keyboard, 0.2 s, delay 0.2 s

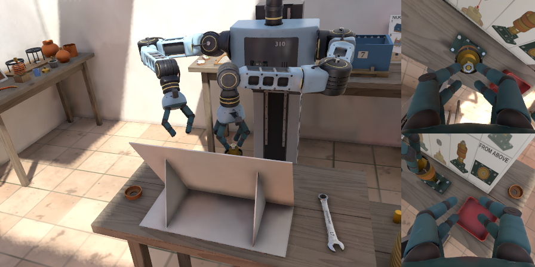R -117 546 985, 15 82 -56, -96 0 -27, 36, tips 19 -26 131, 19 26 131, -19 26 131, -19 -26 131. L 51 558 910, 0 100 0, -98 0 -22, 24, tips 19 20 131, 19 -20 131, -19 -20 131, -19 20 131. Base. Camera 1503, -4 50 87, 100 9 0

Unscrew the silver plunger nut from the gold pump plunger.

L> d6 f1 s5 e25
